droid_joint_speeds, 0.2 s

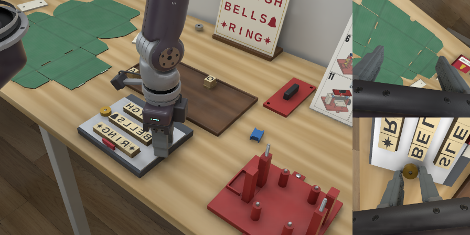R joints 44 48 44 100 0 -12 41, 243 -366 836, 0 0 -100, 100 8 0, 30. L joints 1 17 43 81 0 39 -1, 459 198 1052, 0 0 -100, 0 100 0, 94. Torso joints 843. Base. Camera -277 -563 1396, 71 23 -66, 30 -95 -1

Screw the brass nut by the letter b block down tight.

[-0.05, -0.01, 0.01, -0.03, -0.04, 0.04, -1.37, 0.83, 0.00, 0.00, 0.00, 0.00, 0.00, 0.00, 0.00, 0.00, 0.000, 0.000, 0.000, 0.00]
